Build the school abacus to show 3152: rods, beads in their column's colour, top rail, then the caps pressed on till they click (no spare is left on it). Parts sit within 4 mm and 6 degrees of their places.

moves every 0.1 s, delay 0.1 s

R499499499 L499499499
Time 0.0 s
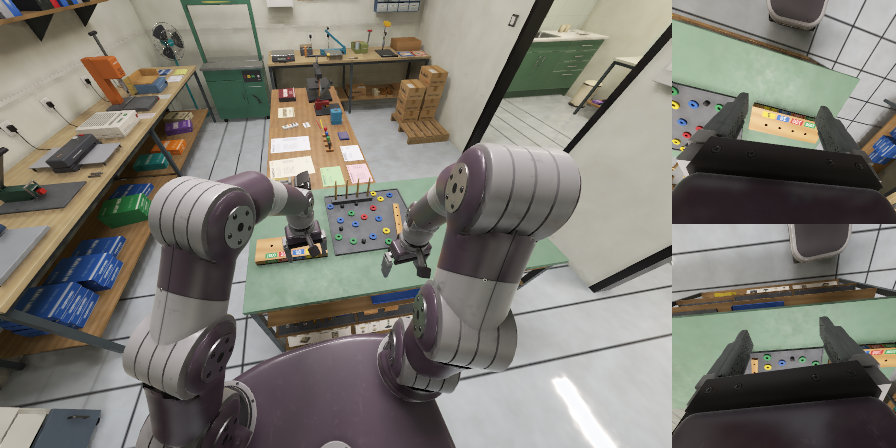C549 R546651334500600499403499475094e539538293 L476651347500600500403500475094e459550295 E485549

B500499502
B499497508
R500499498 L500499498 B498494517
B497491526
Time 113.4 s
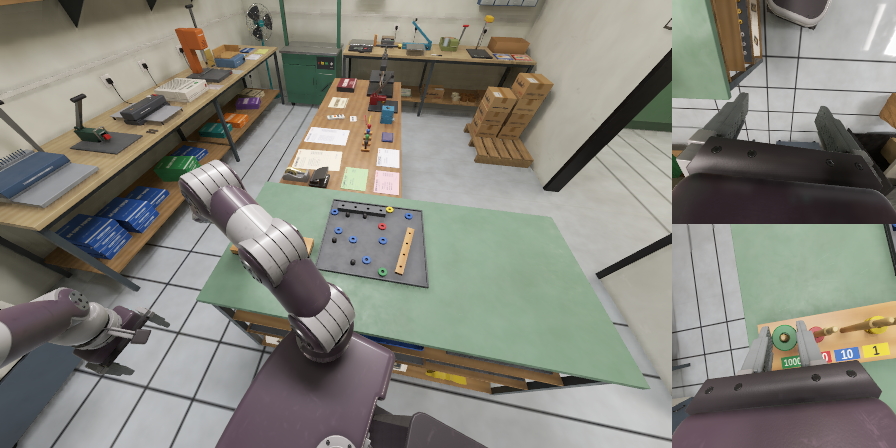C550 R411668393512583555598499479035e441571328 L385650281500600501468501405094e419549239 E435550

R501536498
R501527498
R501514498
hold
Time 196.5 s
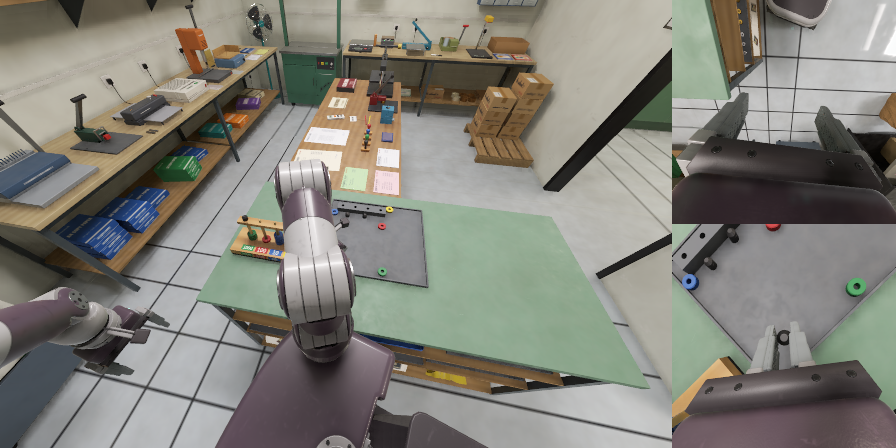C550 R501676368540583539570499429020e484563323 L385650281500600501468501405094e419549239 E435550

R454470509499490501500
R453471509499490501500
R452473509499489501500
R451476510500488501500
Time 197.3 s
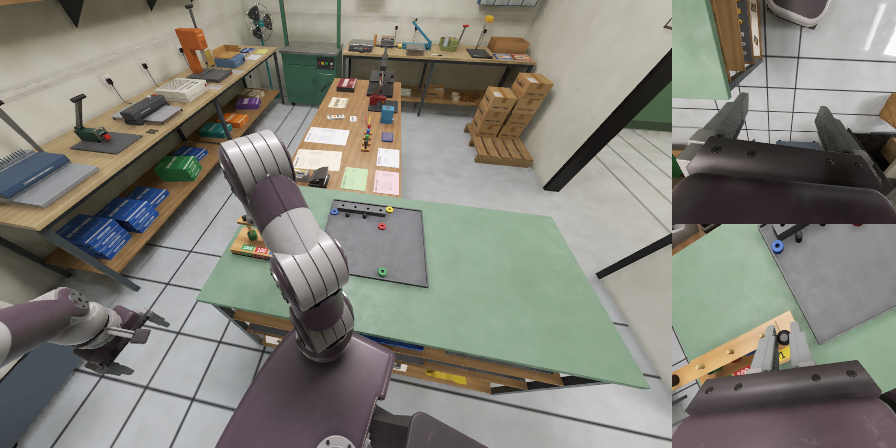C550 R461655377526584548589499454019e470549317 L385650281500600501468501405094e419549239 E435550

R445493511501488500500
R445495510501487500500
R446498510502487500500
R450500510502488500500
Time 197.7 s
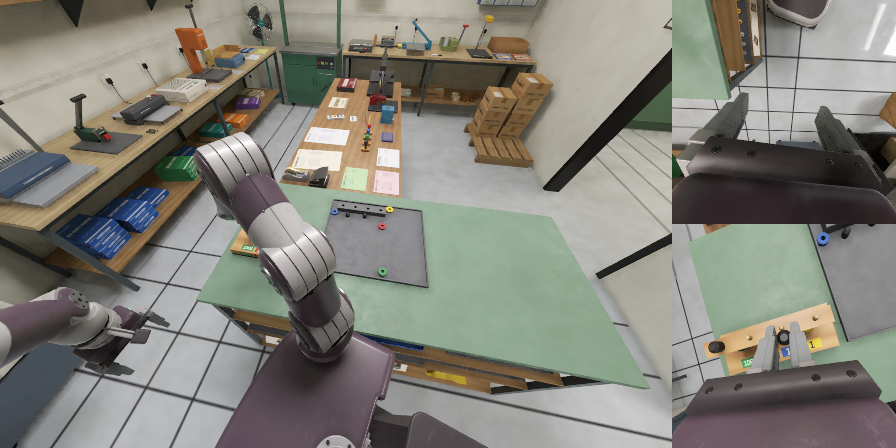C550 R438653382518583552595499469019e461551318 L385650281500600501468501405094e419549239 E435550

R464506507502492501500
R479510504501495501500
R491508501
hold
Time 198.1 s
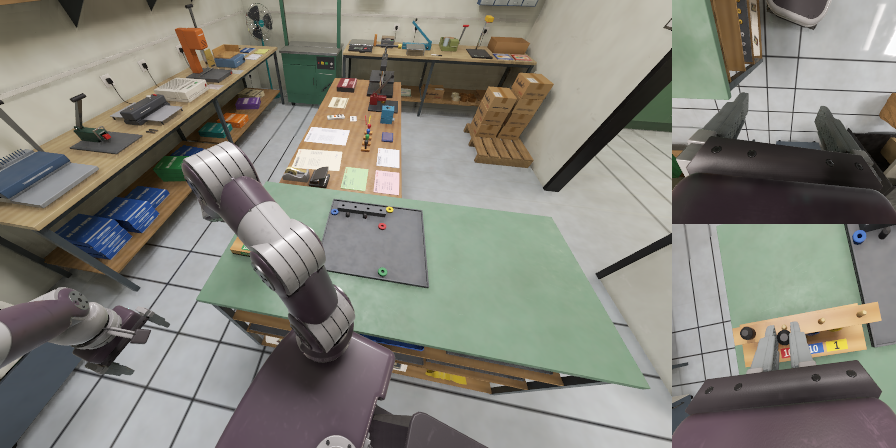C550 R425656385512583555598499479019e453556321 L385650281500600501468501405094e419549239 E435550

hold
R500499498
R500499499
R501500502
R503500506
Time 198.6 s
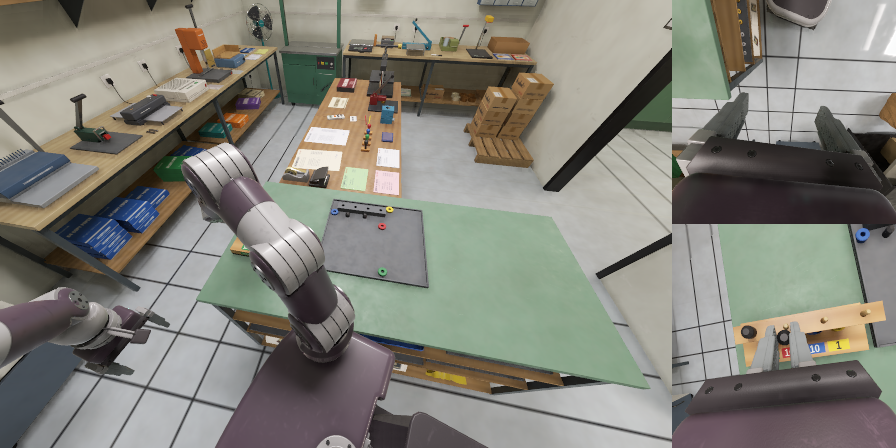C550 R425656385512583555598499480019e453557321 L385650281500600501468501405094e419549239 E435550

R504500508501499500500
R503500507
R502500504
R502500502
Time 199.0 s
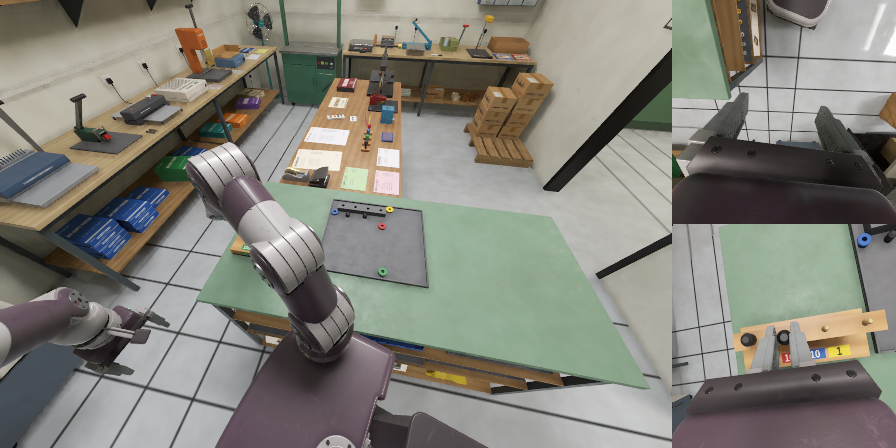C550 R426657388512582556598499480019e453558323 L385650281500600501468501405094e419549239 E435550

R501502501
R501504500
R501504499
R501504498
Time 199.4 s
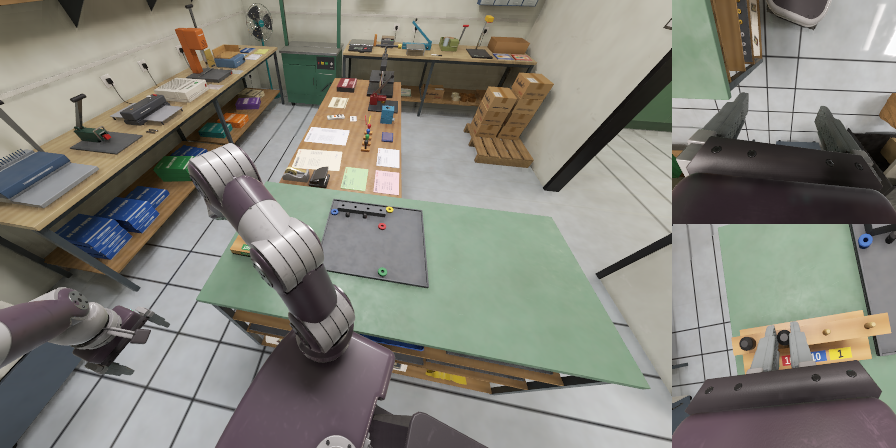C550 R426659390512582556598499480019e453559324 L385650281500600501468501405094e419549239 E435550

R500502498
hold
hold
hold
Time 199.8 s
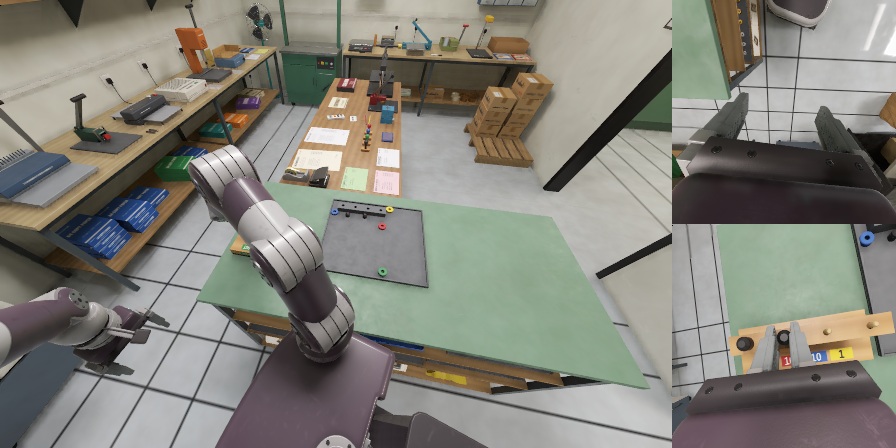C550 R426660389512582556598500480019e452560324 L385650281500600501468501405094e419549239 E435550

hold
hold
R501498498
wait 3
R500502498
R500505498
R500506499
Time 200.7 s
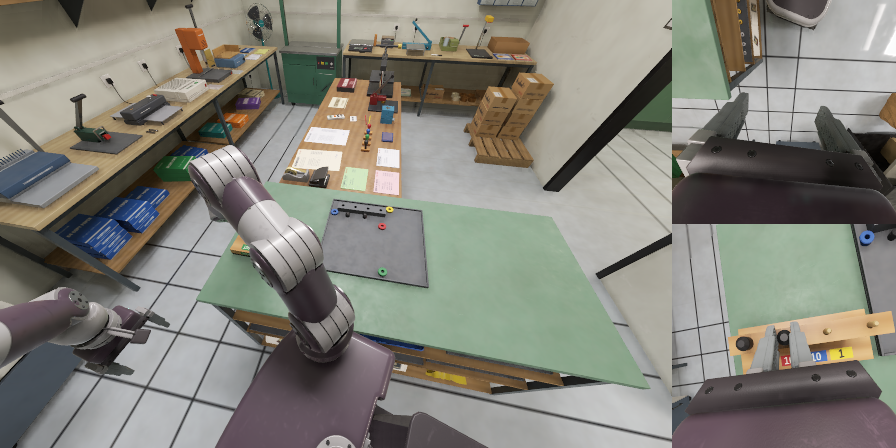C550 R426661389512582556598499480019e452560324 L385650281500600501468501405094e419549239 E435550

R501507499
R502509498
R502512498
hold
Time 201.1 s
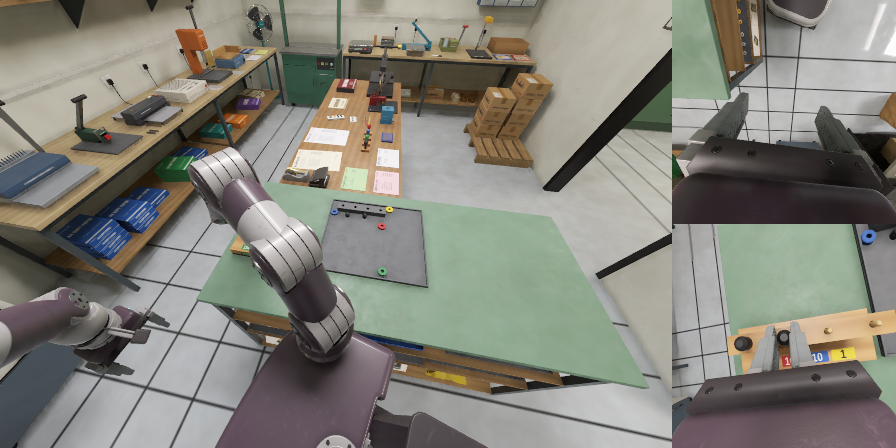C550 R426661390511581557598500480020e451561326 L385650281500600501468501405094e419549240 E435550

hold
R502509500
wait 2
R503505500
R503502500
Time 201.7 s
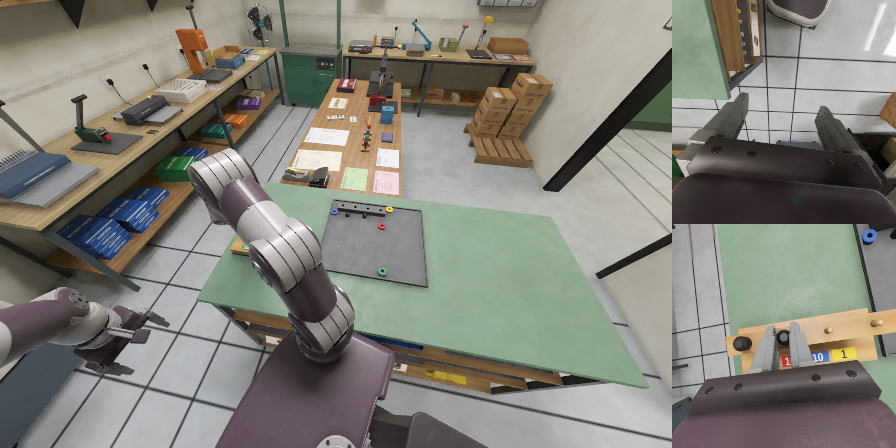C550 R425662390511581557598500481019e451561326 L385650281500600501468501405094e418549240 E435550

R502498500
R502495499
hold
R502496498
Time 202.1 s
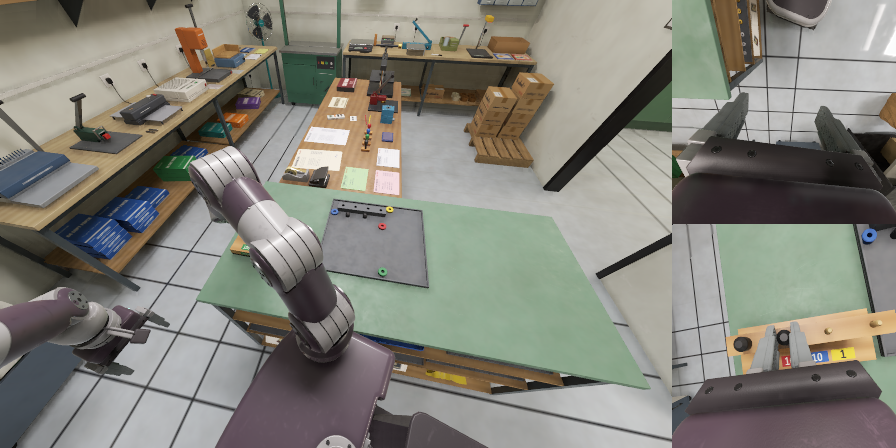C550 R426661389511582556598500480019e452560324 L385650281500600501468501405094e419549238 E435550

hold
R501498498
hold
R500500498
R499502499500500499514
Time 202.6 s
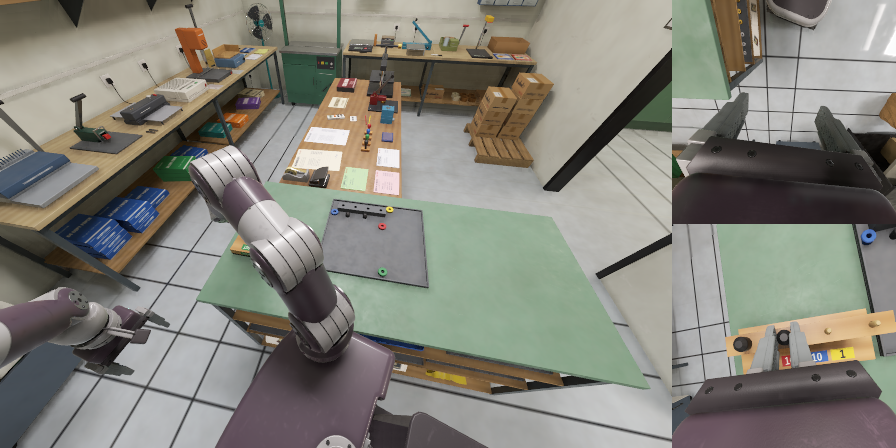C550 R426661389511582556598500480019e452560324 L385650281500600501468501405094e419549238 E435550

R499503499
hold
hold
hold
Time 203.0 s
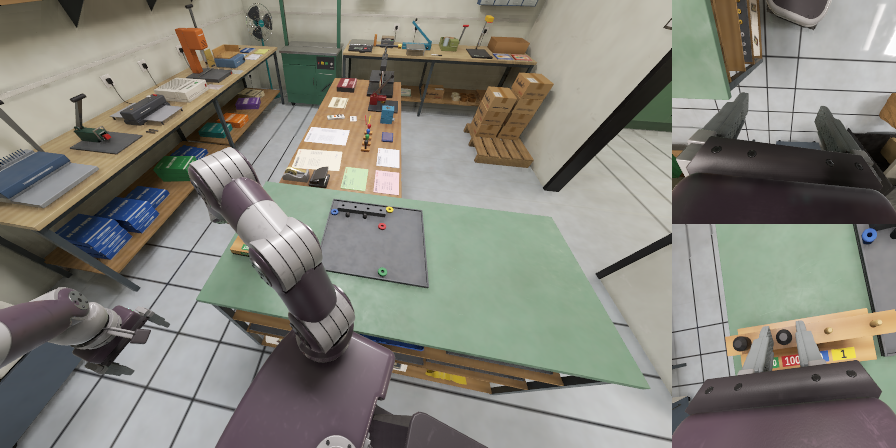C550 R426662389512582556598499480033e451561325 L385650281500600501468501405094e419549239 E435550

R500493496
R499484492
R504477491500501500503
R514476495501502500507
R529482505502502500500
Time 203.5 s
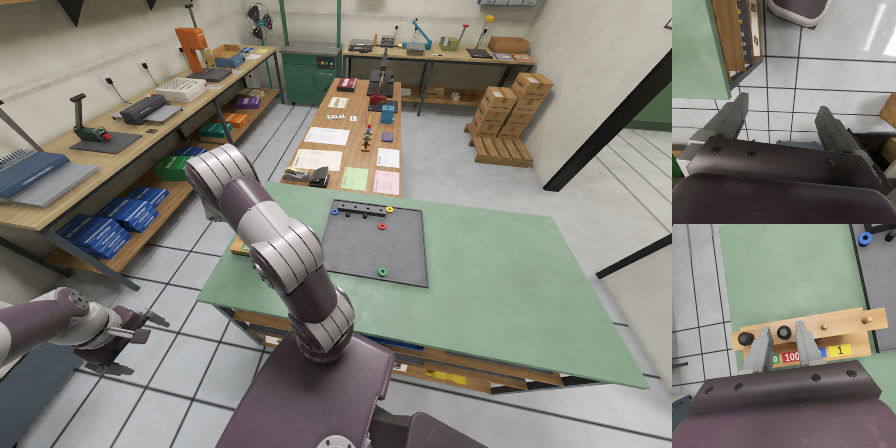C550 R426657387512582556598499480035e453557322 L385650281500600501468501405094e419549239 E435550

R542492516502503499500
R550502522502504499500
R551508524503504499503
R551513524503503498500
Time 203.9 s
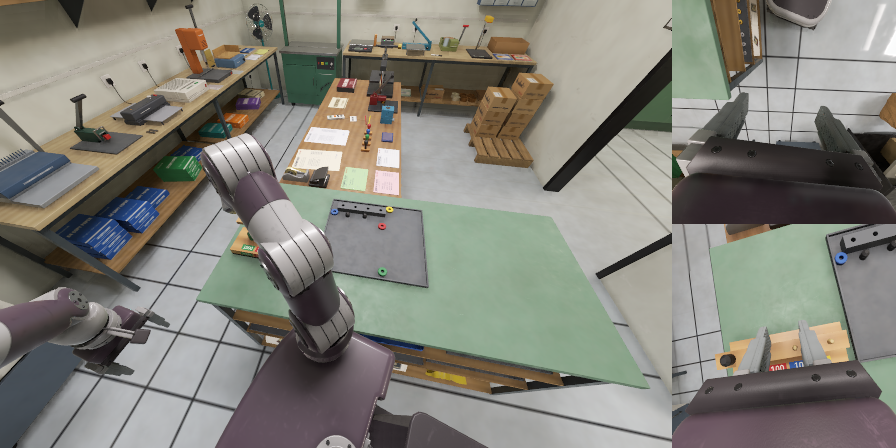C550 R441653393514581557597500476040e461554323 L385650281500600501468501405094e419549239 E435550

R550515524504503498500
R549517523504504499500
R549518523504504499500
R549520522503503499500
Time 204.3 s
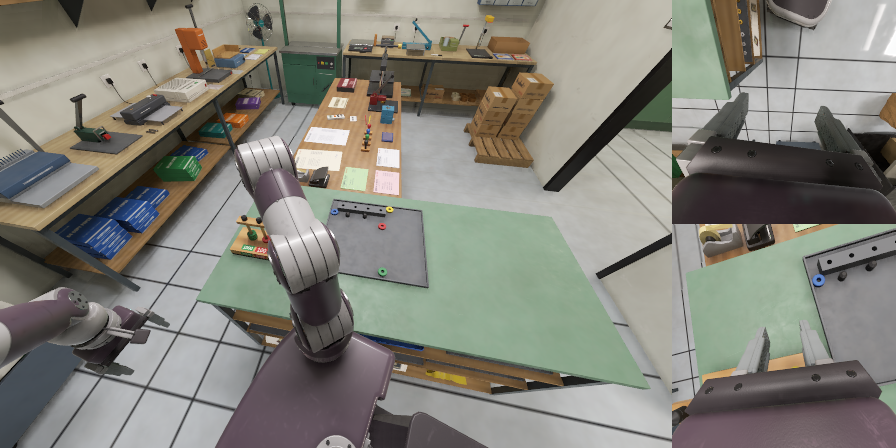C550 R462660403519578560596499471043e470559330 L385650281500600501468501405094e419549239 E435550

R549521522503503499500
R548521523504503499500
R548520523504503498500
R548520522504503499500
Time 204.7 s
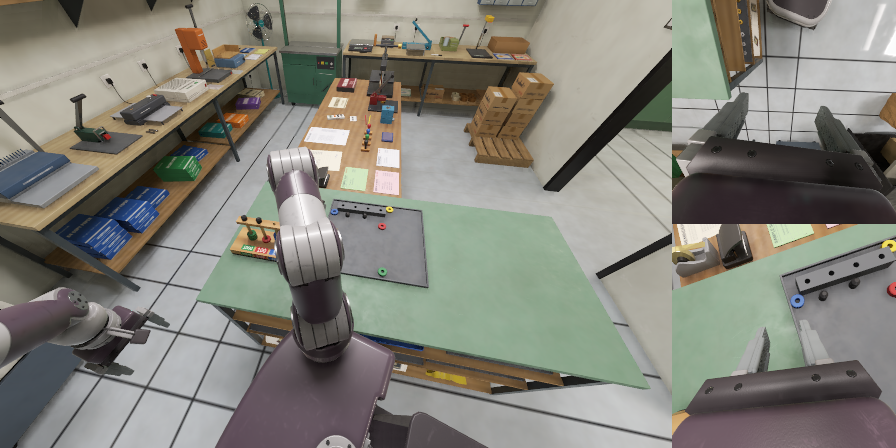C550 R482669413522575562594499467043e478568338 L385650281500600501468501405094e419549238 E435550

R548521522504503499500
R547523522504503499500
R545525521504503499500
R535525516503503499500
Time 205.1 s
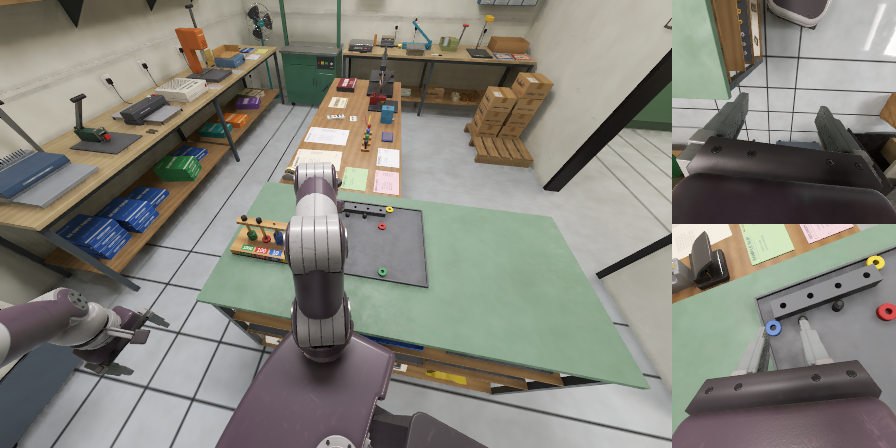C550 R501678423526572564593499463043e488580344 L385650281500600501468501405094e419549238 E435550

R521523509
R509515503
hold
R501499499
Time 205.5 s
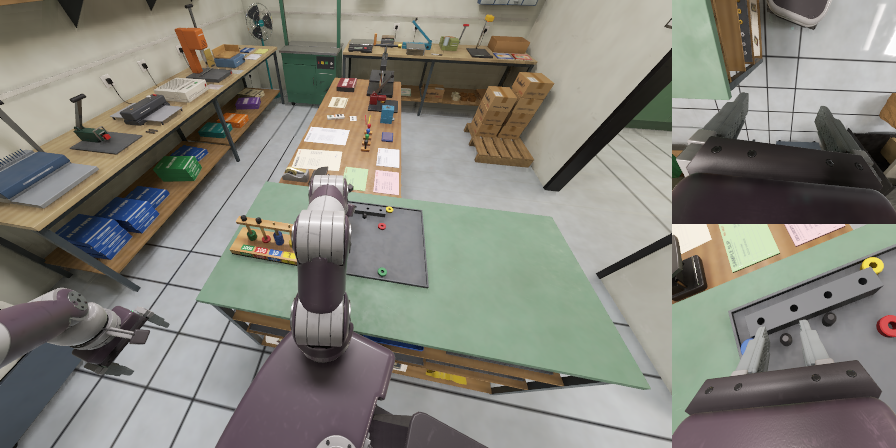C550 R511688428528571565592499461043e493591348 L385650281500600501468501405094e418549238 E435550

hold
hold
hold
R500499499
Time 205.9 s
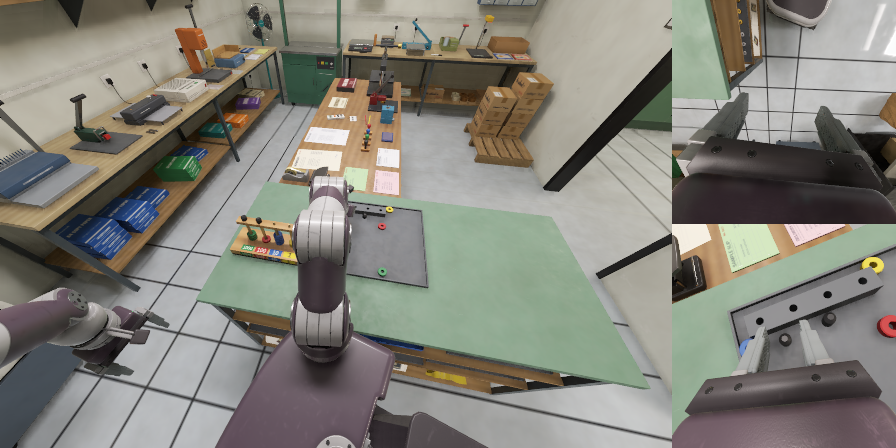C550 R512688428528571565592500461043e494592348 L385650281500600501468501405094e418549238 E435550

R500499500
hold
R500499499
hold
hold
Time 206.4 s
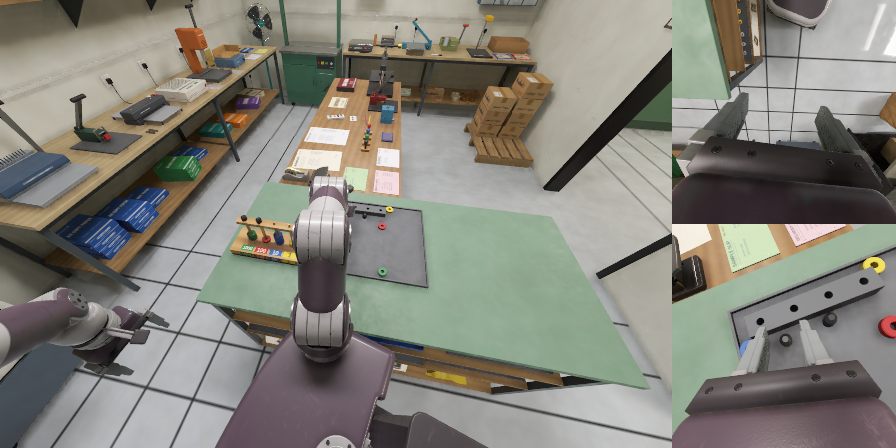C550 R512689428528571565592500461043e494592348 L385650281500600501468501405094e418549238 E435550

R500508500500498501490
R500517501500496501500
R500519500
R500515500
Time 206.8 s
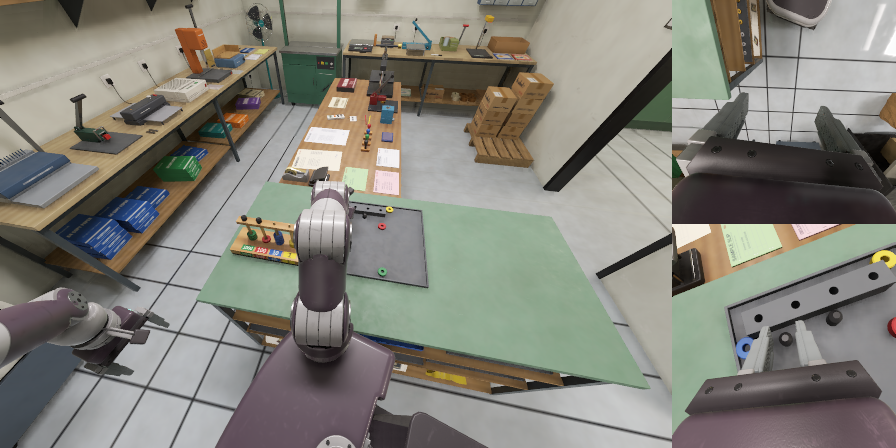C550 R511693429525571566593500464033e494596349 L385650281500600501468501405094e418549238 E435550

R500510499
hold
R500500498
hold
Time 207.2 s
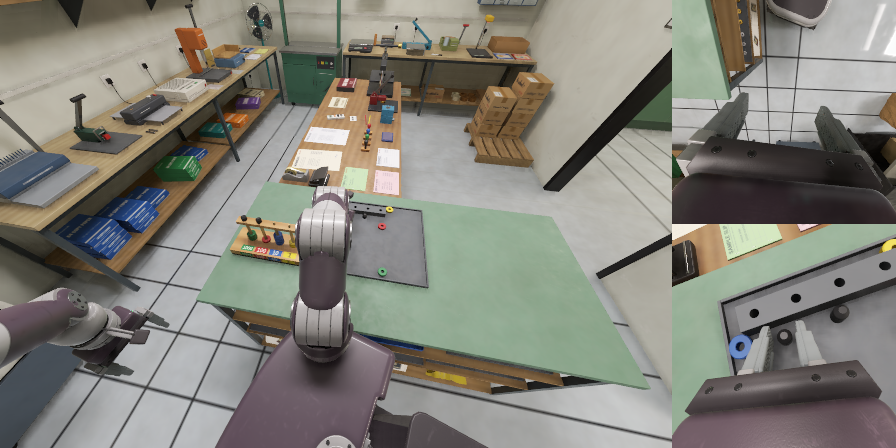C550 R511697429525571566593500464033e494600349 L385650281500600501468501405094e418549238 E435550

hold
R500499499500500500467
hold
hold
hold
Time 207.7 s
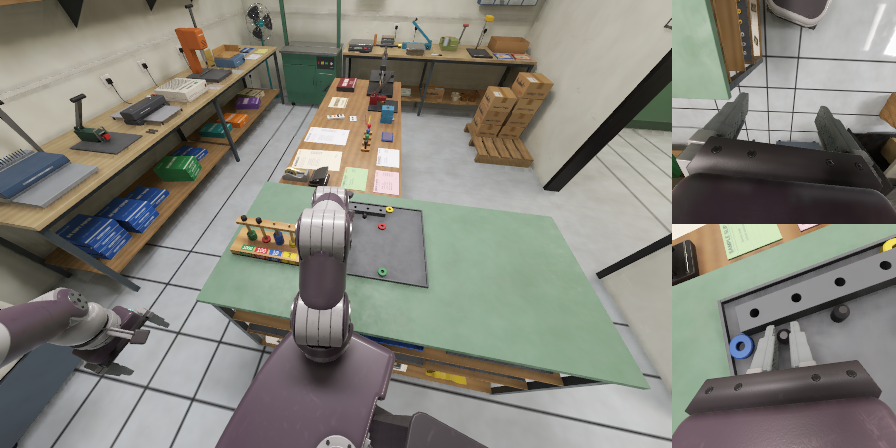C550 R511697429525571566593500464020e494600349 L385650281500600501468501405094e418549238 E435550

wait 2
R501488499
R499476497
R490463492
R480456486500499500500
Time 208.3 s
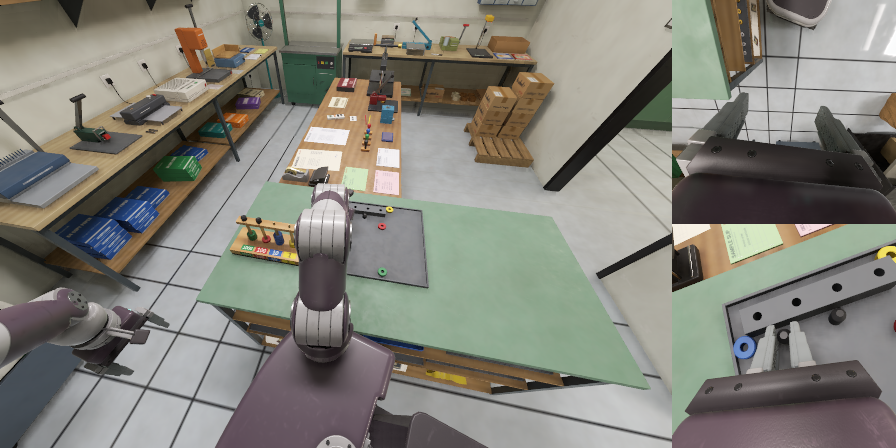C550 R511693429525571566593500464019e494596348 L385650281500600501468501405094e418549238 E435550

R471456480500498500500
R465461475499497500500
R462465473499497500500
R461466473
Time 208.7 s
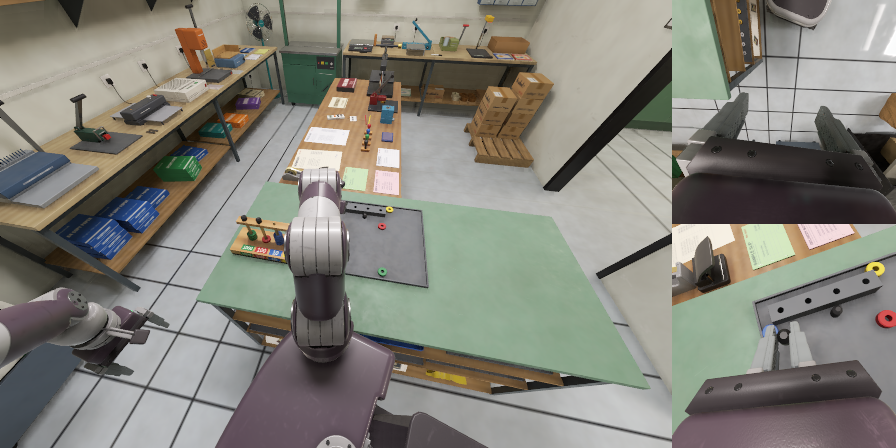C550 R500676422523571567594500467019e488579341 L385650281500600501468501405094e418549239 E435550

R460467473499498501500
R458469472499497501500
R457473471499497500500
R456476470500497500500
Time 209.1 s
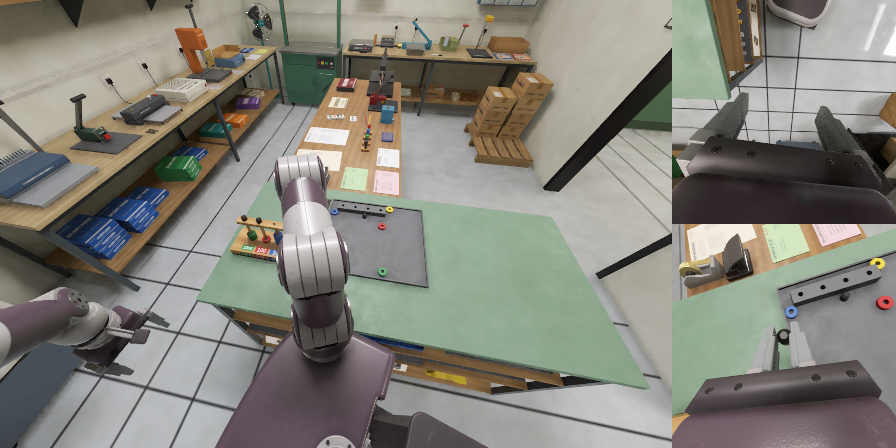C550 R483662411521571567595501470019e480565330 L385650281500600501468501405094e419549239 E435550

R454480469500497500500
R453484468499497500500
R452489467499497500500
R451493467499496500500
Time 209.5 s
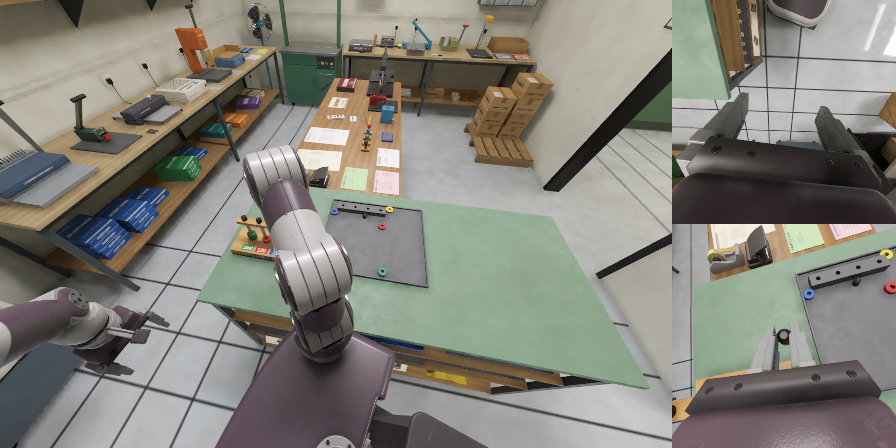C550 R464654398518571568597500474019e473557321 L385650281500600501468501405094e419549239 E435550

R452497467500496500500
R455500469500497501500
R466506477500498501500
R479511486
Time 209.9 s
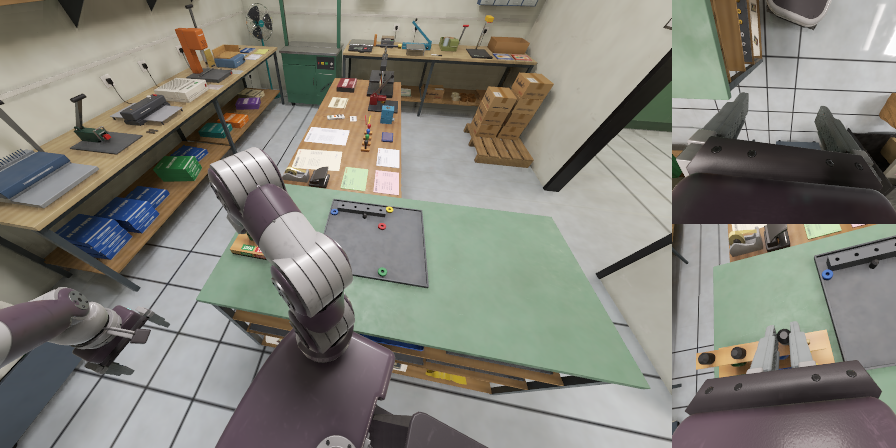C550 R445652385516571569598500478019e464555315 L385650281500600501468501405094e419549239 E435550

R491509493499499500500
hold
hold
hold
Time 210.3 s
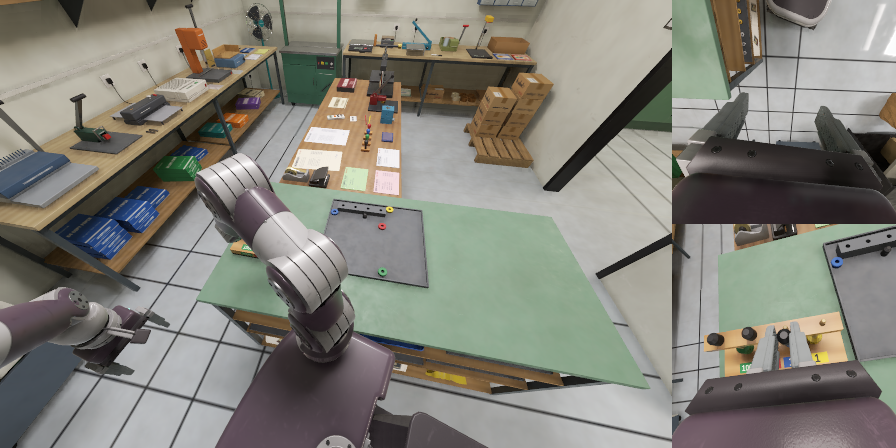C550 R439656382515571569598499480019e460557314 L385650281500600501468501405094e419549239 E435550

hold
hold
R501500503
R502500507
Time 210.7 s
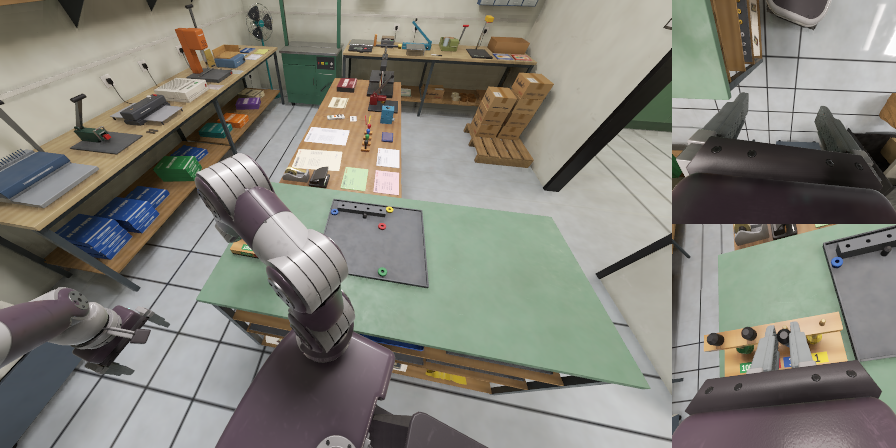C550 R439656382515571569598499480019e460557314 L385650281500600501468501405094e419549239 E435550

R503500508
R502500507
R502501505
R501502503
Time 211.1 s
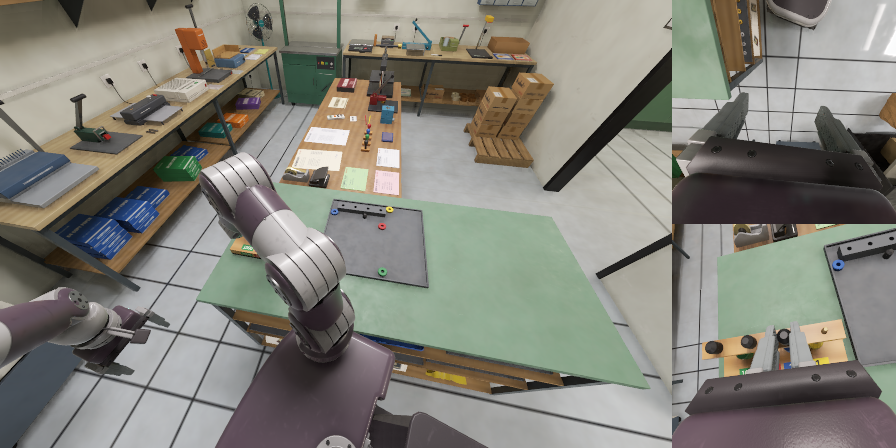C550 R440656385515571568598499480019e460558316 L385650281500600501468501405094e419549239 E435550

R501502501
R500503499
R500504499
R501504499
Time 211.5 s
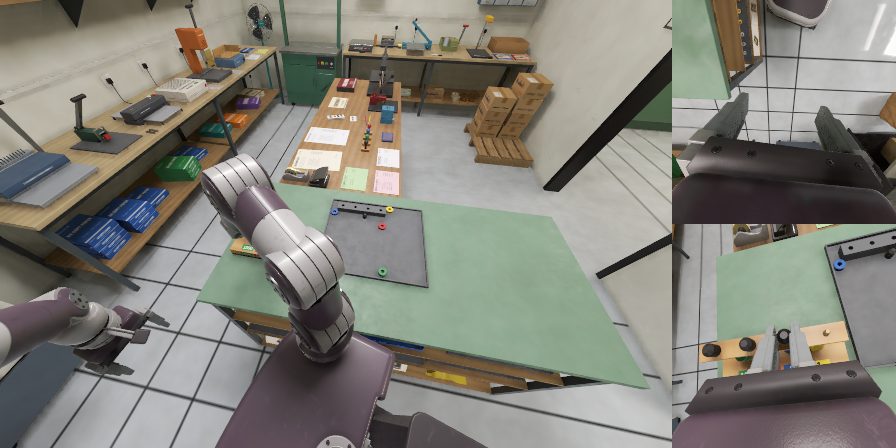C550 R440658386515571569598499480019e460559318 L385650281500600501468501405094e419549239 E435550

R501502499
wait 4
R501499498
hold
R500498498
hold
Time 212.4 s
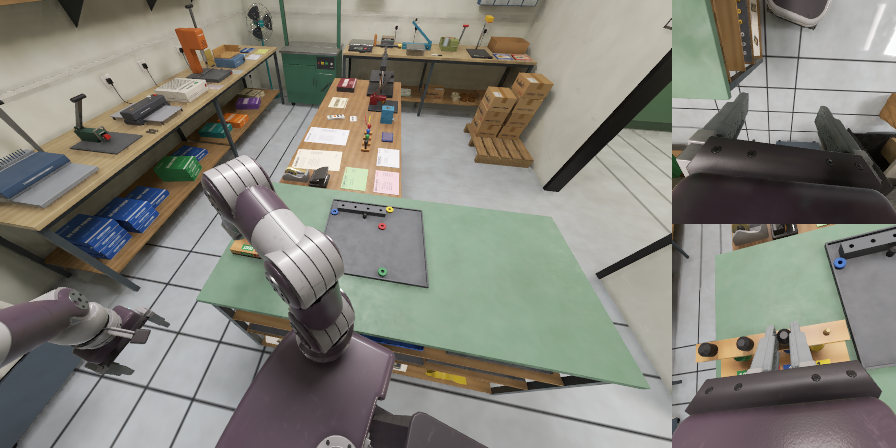C550 R440659386515571569598500480019e459560318 L385650281500600501468501405094e419549239 E435550

hold
hold
R501502499
R501505499
R501506499
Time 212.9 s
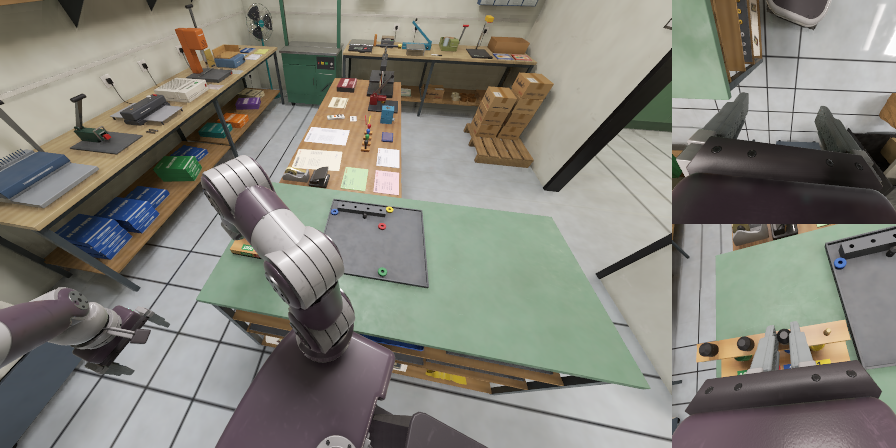C550 R440660386515571569598499480019e459560318 L385650281500600501468501405094e419549239 E435550

R500506498
R501509497
R501512498
hold
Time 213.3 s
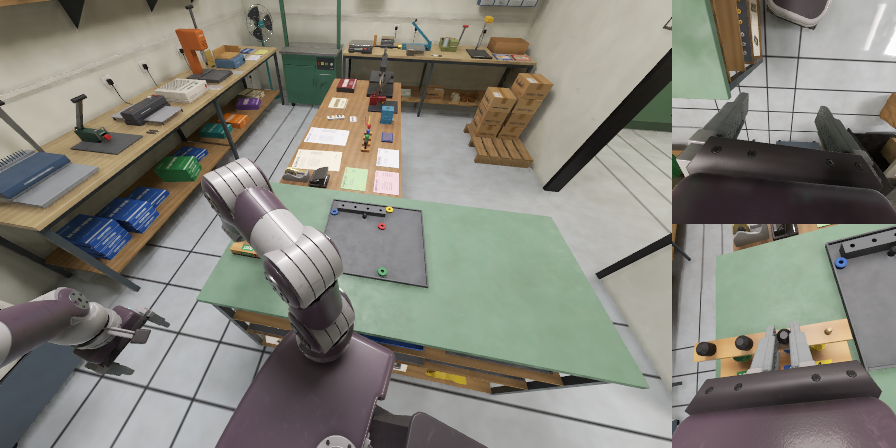C550 R440661387515570570598500480020e458562319 L385650281500600501468501405094e419549240 E435550

hold
hold
R502505500
R502502500
R502498500
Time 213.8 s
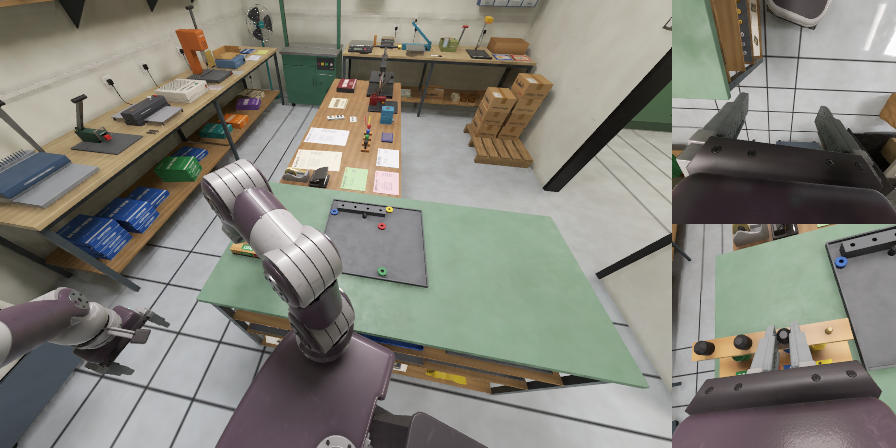C550 R440661387515570570598500480019e458562320 L385650281500600501468501405094e418549240 E435550

R502495499
hold
hold
hold
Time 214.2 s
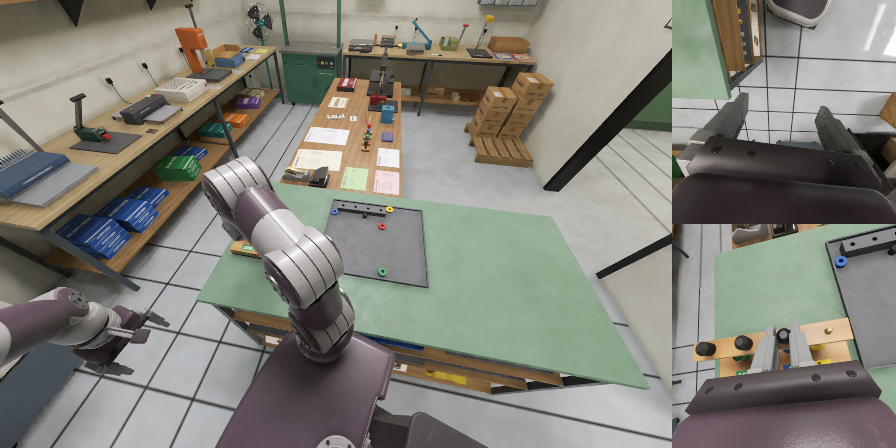C550 R440660386514571568598500480019e459561318 L385650281500600501468501405094e419549238 E435550

hold
R500501499
R500503499500500500514
hold
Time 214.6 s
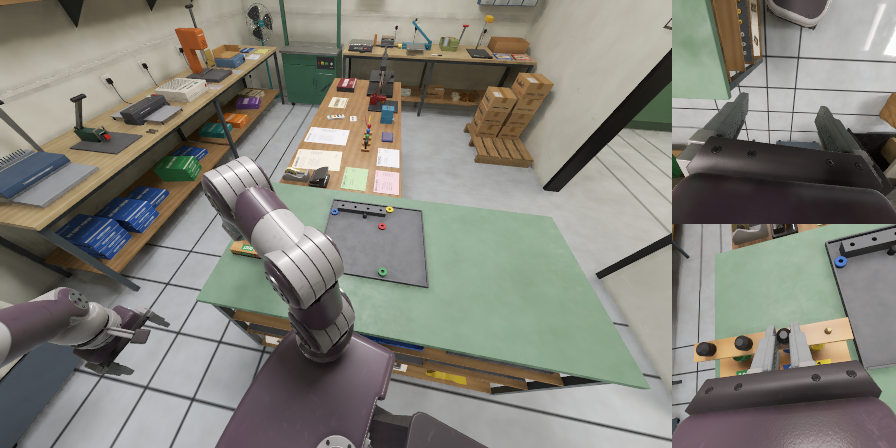C550 R440661386515571569598500480019e459561318 L385650281500600501468501405094e419549239 E435550

R501500498
hold
R501498498
R500491495
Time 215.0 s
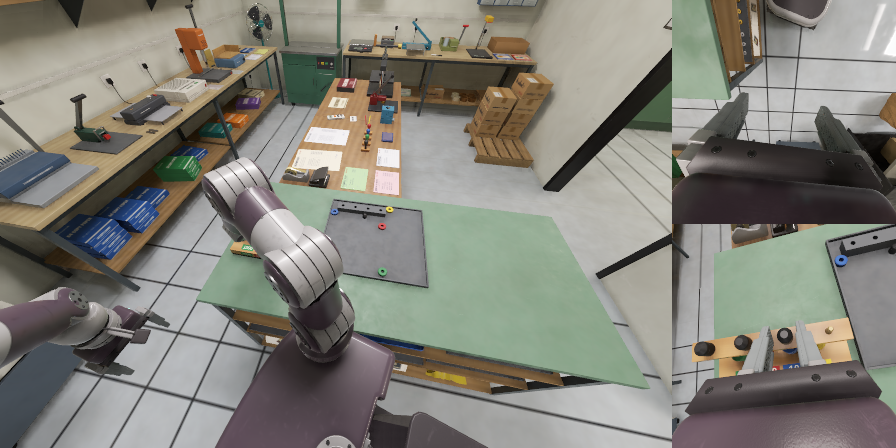C550 R440661386514571569598500480033e459562319 L385650281500600501468501405094e419549239 E435550

R500483491
R506478492499499500500
R516479497496499501503
R531489507493499501500
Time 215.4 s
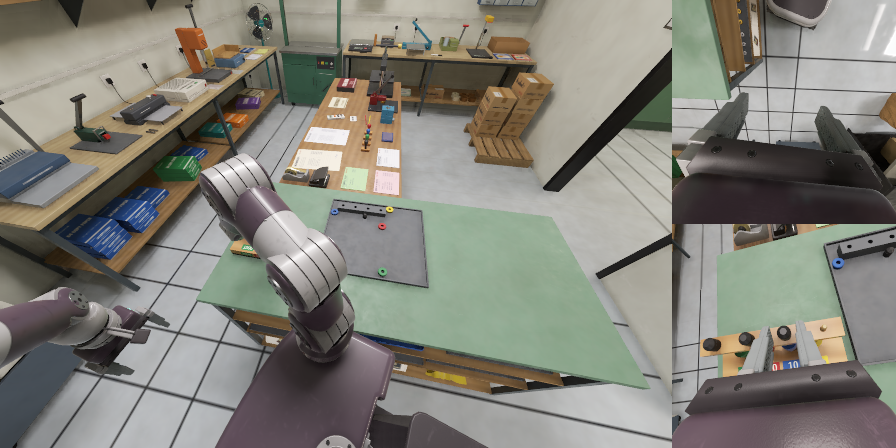C550 R441656384514572568598500480033e461557315 L385650281500600501468501405094e419549239 E435550

R542500517491500501500
R548507522490499501500
R549509523490499502504
R548509522491499502500
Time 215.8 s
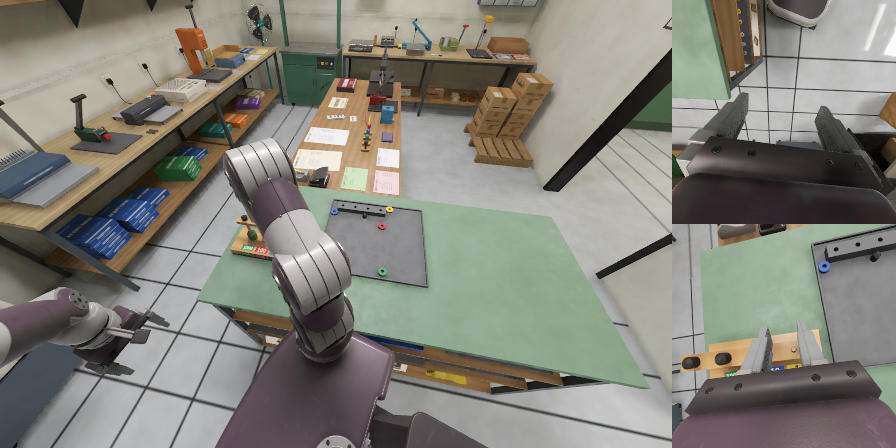C550 R456655390511580559598499482036e471553319 L385650281500600501468501405094e419549239 E435550

R548509522493499501500
R548511522496499500500
R548512522498499500503
R548513522500498500500
